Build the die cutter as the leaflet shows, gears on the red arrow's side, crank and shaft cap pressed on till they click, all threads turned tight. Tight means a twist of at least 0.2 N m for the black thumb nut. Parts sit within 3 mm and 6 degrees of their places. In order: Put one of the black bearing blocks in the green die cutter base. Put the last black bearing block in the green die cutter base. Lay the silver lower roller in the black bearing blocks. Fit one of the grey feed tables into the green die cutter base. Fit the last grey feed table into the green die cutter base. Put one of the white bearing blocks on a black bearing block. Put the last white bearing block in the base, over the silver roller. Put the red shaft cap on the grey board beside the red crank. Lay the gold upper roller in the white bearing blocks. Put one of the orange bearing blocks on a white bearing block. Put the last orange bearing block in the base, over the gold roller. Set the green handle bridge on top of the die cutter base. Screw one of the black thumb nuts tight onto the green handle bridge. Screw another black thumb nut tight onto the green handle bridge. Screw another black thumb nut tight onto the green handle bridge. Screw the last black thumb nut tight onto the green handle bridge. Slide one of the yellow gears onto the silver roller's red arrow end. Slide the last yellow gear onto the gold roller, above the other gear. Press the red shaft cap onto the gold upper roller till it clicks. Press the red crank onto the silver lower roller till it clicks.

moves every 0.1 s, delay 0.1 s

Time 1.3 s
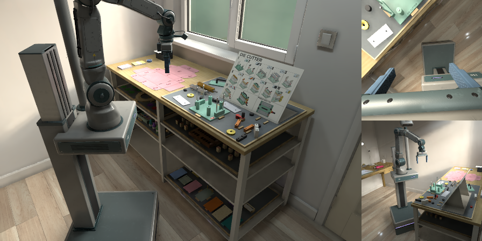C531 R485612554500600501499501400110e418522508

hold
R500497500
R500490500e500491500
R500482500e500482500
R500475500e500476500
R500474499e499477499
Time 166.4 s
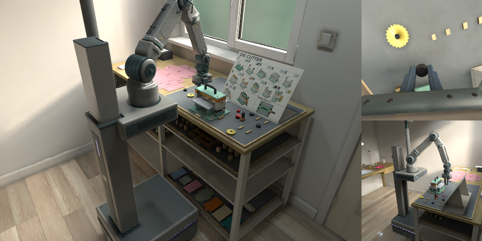C531 R533673612500600501593499538023e500538586

R500457495499527500500e471476488
R500469494499537500500e473484495
R500478493500542501500e479490498
R501487492500544501500
R502490493500544500500
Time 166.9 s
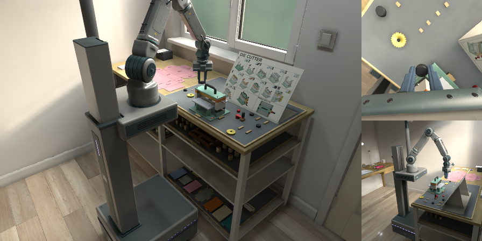C531 R533654610500600501600500490023e487527581

R501493493499544500500
R500494493500544500500
R500494492500544500500
R501494492500544500500
R501495493500544500500
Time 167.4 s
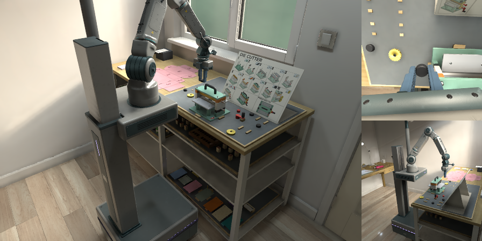C531 R533651606500600502570501429023e480526582

R501495493500544500500
R501495492500544500500e486502508
R500495492500544500500
R500495493500544500500
R501494493500544500500
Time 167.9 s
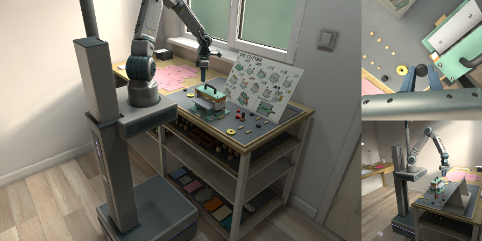C531 R533648602500600502492502400023e474527585

R501494492500544500500
R501495492499544500500
R500495492499544500500
R501495493500544500500
R500495492500544500500e487508511
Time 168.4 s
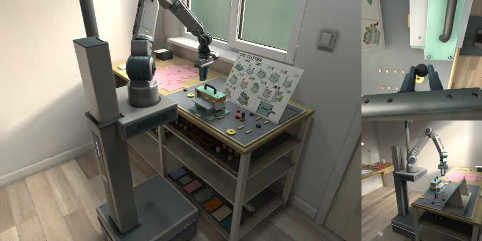C531 R533645599500600501424501435023e468528589

R501495492500544500500e487509512
R501496493500544500500e488510512
R501498493500544500500e490510512
R501501493500544500500e491512514
R500503493500542500500e493513514
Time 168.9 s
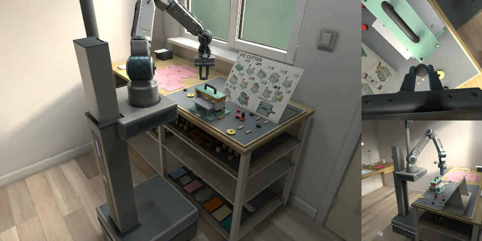C531 R534643595499600502400499506023e463533595

R500508494500533500500
R501512496500522500500
R501510498500511500500
R500504499
hold
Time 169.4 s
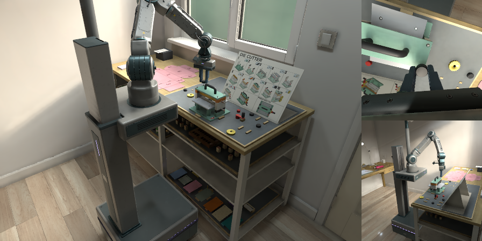C531 R534647593499600502416498554023e462538601

hold
hold
R500501500
R500504500
R500506500
R500506500
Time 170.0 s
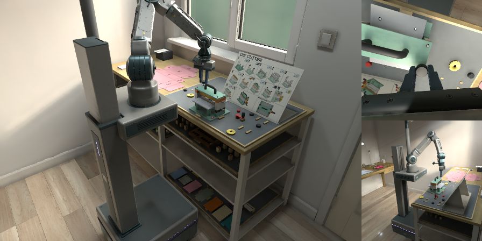C531 R534647593500600502416498554023e462539601

R500506500
R500505500
R500503500
R500500500
hold
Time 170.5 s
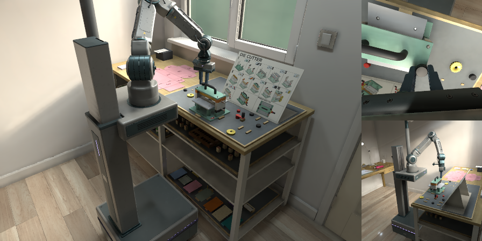C531 R534650593500600502416499554023e463540602

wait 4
R500500500500503500500
R500501500501519500500
R500501500501538500500
R500502500500548500500
R499502500500550501500
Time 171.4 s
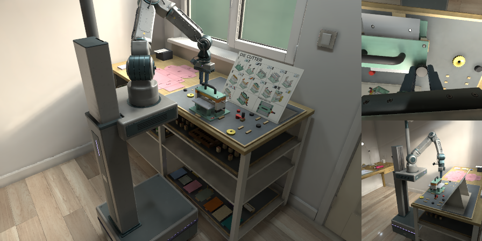C531 R534650593500600503432498573023e462542604

R499501500500550501500
R499501500500550501500
R499501500500537500500
R499501500500518500500
hold
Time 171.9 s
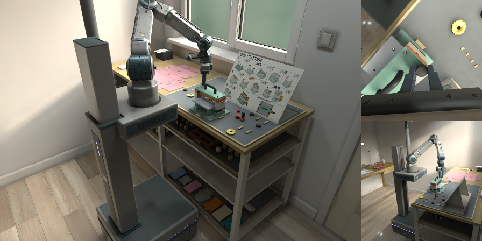C531 R534650593500600502506498600023e458549610

hold
R499501500500476500511
R499501500500452500500e507486490
R500501500500439500500
R500500500500438500500
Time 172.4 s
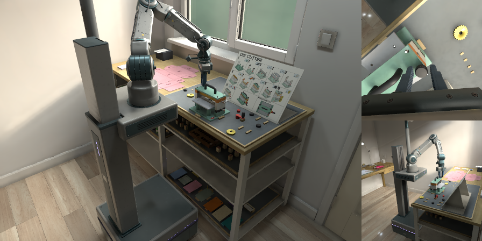C531 R533650593500600502479498598034e459547608

R500500501500438500500
R500499500500438500500e513481482
R500499500500438500500
R500500500500439500500
R500500500500439501500
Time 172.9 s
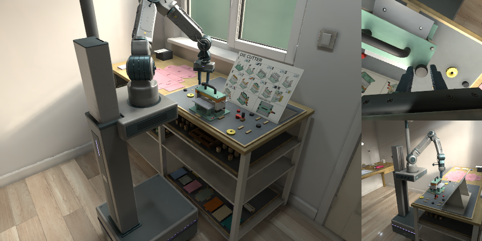C531 R533650593500600502404499528034e465536599

R500500500500438501500
R500500501500438500500e514486481
R500500500500439500500
R499500500500439500500
R500500500501438500500
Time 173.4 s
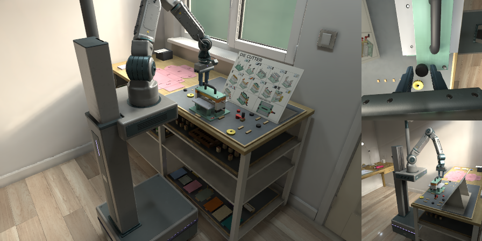C531 R533650593499600501430501429034e473529588

R500500500501438500500e514491482
R500500500501439500500
R499500501500439500500
R500499500500439500500
R500499500500438500500
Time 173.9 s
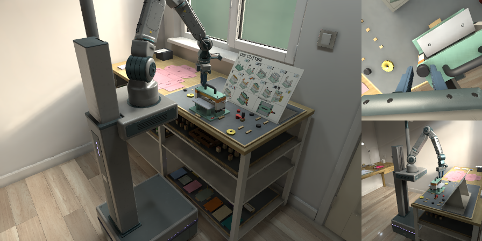C531 R533650593499600502530502405034e480524578

R500500500501438500500e512496486
R500500500501439500500
R500500500500439500500
R500500501500439499500
R500500501501439500500
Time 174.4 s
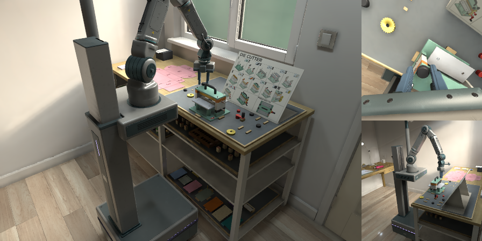C531 R533650593499600502598501481034e486521570

R500500500501439500500
R500500500501438500500
R499500500501438499500e510499488
R500500500501439499500
R500500500501439499500
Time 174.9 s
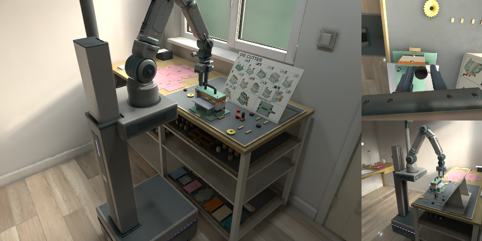C531 R533650593499600502562499578034e492521563

R500500500501439500500
R500499500501438500500e510500488
R499499501501443499466e512501486
R499500501501463499500
R500500501501485500500
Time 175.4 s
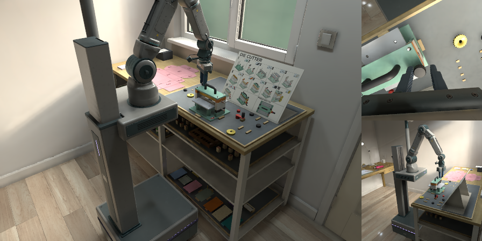C531 R533650593499600502462498593034e497520556

R500500504500497500500
R499500505
hold
hold
R499500504501525500500
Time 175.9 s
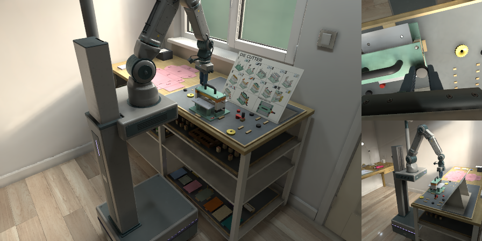C531 R534650591499600501450499587024e499521554

R499500504500549500500
R499500504500561500500
R500500503500562501500
R500500502500563501500
R500500501499564500500
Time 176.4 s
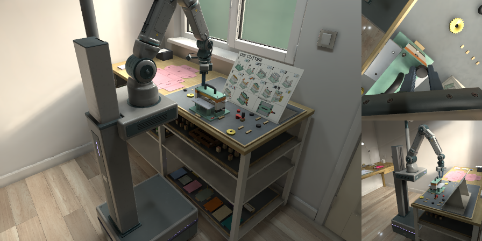C531 R533650592499600501520499598024e495520559

R500500501499564500500
R499500500499563501500
R499500500499563501500
R499500499499563501500
R499500498499563501500
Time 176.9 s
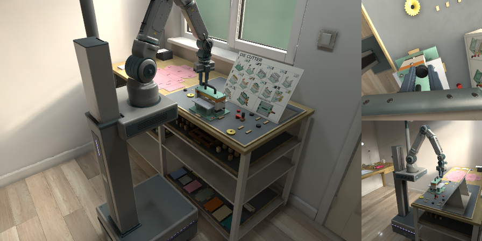C531 R534650592500600501596499528024e490520565

R499500498499563501500e486503517
R498500498499563501500
R498500499499563501500
R498500499500563501500
R497500499500563501500
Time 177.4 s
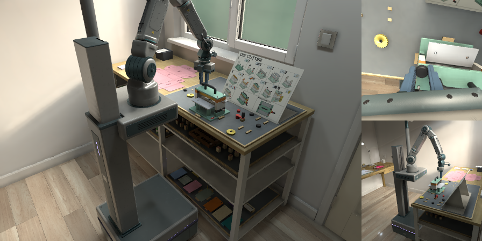C531 R534650592500600501570501429024e484522573

R497499499500563501500
R497499499500563501500
R497499499500563501500e483509520
R497499500500563500500
R497499500500563500500
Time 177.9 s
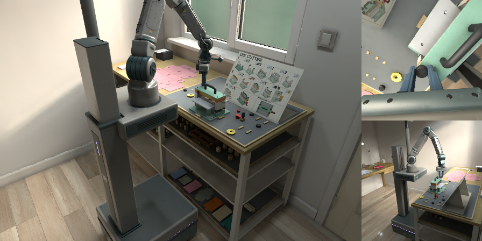C531 R534650592500600502470501405024e478525581

R498499500500563500500
R498499500500563501500
R498499501500562500500
R498499501500562500500
R499499501500563500500
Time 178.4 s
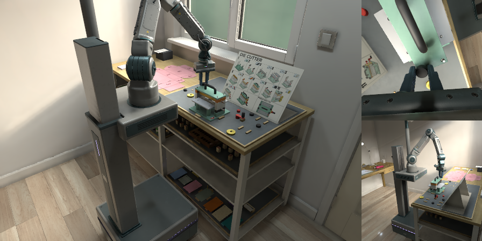C531 R534650592499600501402500481024e470531592

R499499501500563500500e482520523
R499499501500563500500
R500499501500562500500
R500499501500562500500
R500499501500562500500
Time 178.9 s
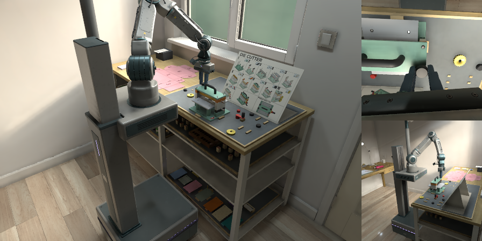C531 R533650592499600502437498578024e463540602

R500499501500558500500
R501499500500538500500e492515512
R501499500500516500500
hold
hold
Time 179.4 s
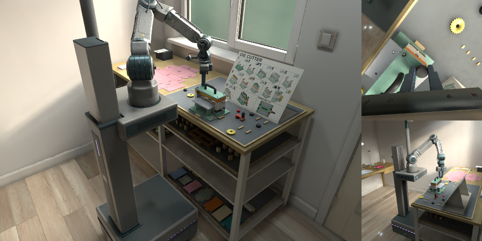C531 R533650593499600502509498600024e459549609

R501499500500474500511
R500499500500450500500
R500499499501437500500
R499499499501436500500e512478481
R500499500500436500500
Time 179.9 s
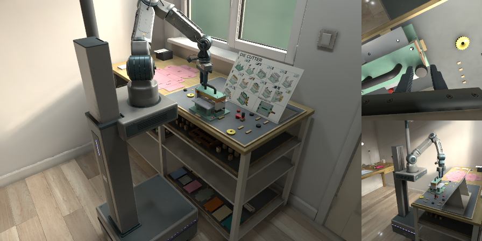C531 R533650593499600502457498590035e462542604

R500500500500436500500
R500500500500436500500
R500500499500436500500
R500500500500436500500e515484480
R500500500500436501500
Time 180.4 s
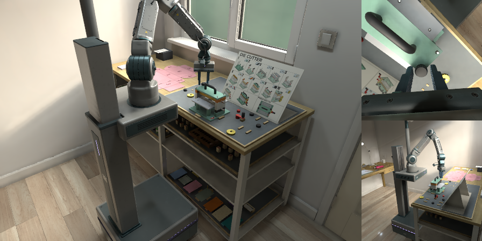C531 R533650593500600501400500500035e469532594

R500500500500436501500
R500499500501436500500e515488480
R500499500501437500500
R499500500500437500500
R500500500500437500500
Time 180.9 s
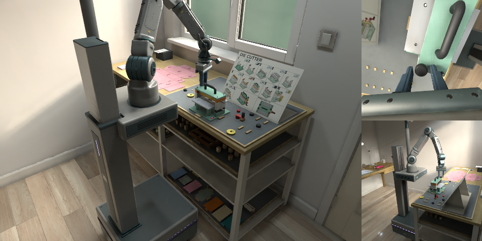C531 R533650592500600502456501410035e476526583

R500500500500436501500
R500500500500436501500
R501500500500436500500e512496485
R500500499500437500500
R499500500500437500500
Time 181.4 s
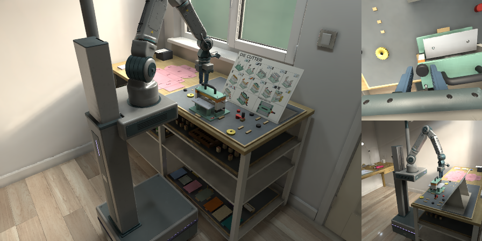C531 R533650592499600501562501421035e483522574

R500500500501437500500
R500500500501436501500
R500500500500436501500e511498488
R501499500500437500500
R500500500500437500500
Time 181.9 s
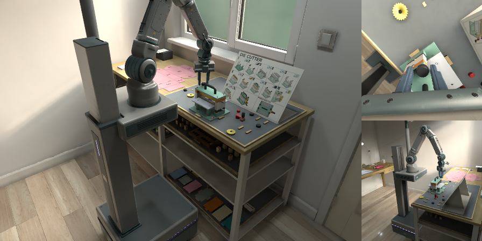C531 R533650592499600501598501521035e489521566

R500500499501437500500
R500500500501436500500
R500500500501436500500
R500500500500437500500e510501489
R500500500500445500466
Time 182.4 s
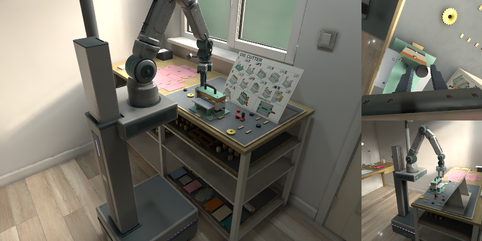C531 R533650592500600501524500597035e495520559

R500500501500486500500
R500500500500532500500
R500500500500558500500
R500500500500564500500
R500500500500564500500
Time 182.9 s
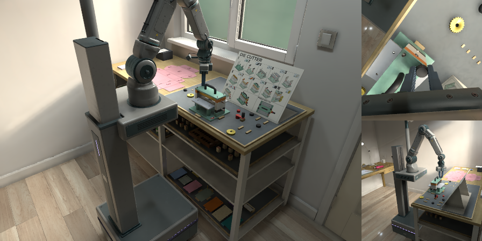C531 R534650592500600500522500598023e495520559

R500500500499564500500e486500516
R500500499499564500500
R499500499499564500500
R499500499499563500500
R499500499499563500500
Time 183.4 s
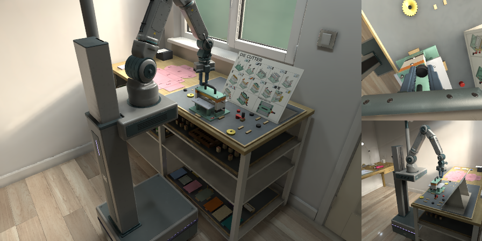C531 R534650592500600501597500522023e489521566

R498500499499563500500
R498500499499564500500e486504517
R498500499499564500500
R498500499499564500500
R498500499499563500500
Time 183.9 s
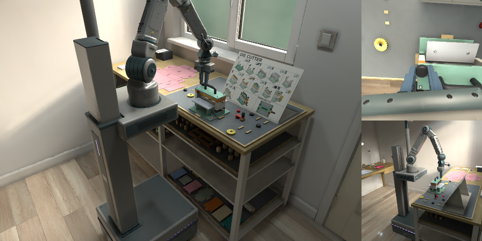C531 R534650592500600501563501422023e483522574

R497500499499563501500e484507520
R497500499500563501500
R497500500499564500500
R497500500499564500500
R497500500500564500500
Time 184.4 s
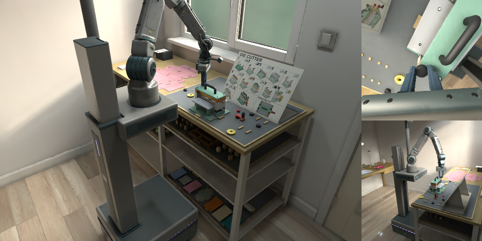C531 R534650592500600502458501409023e476526583

R498500500500563501500e483514522
R498500501500563501500
R498500501500563500500
R498500501500564500500
R499500501500564500500
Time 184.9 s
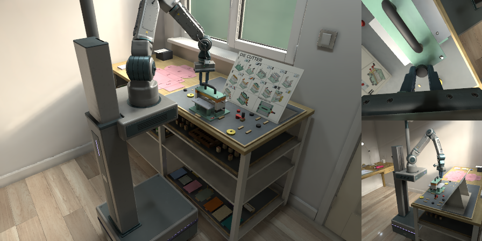C531 R534650592500600502400500498023e469533594

R499500501500564500500
R499500501499563500500
R499500501499563500500e485524522
R500500500500564500500
R500500500500560500500
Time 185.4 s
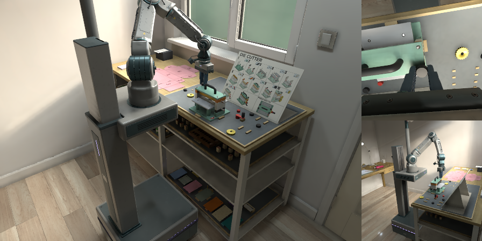C531 R533650593499600502454498589023e462542604

R500500500500539500500
R500500500500516500500
hold
hold
R500500500500475500511e503494496
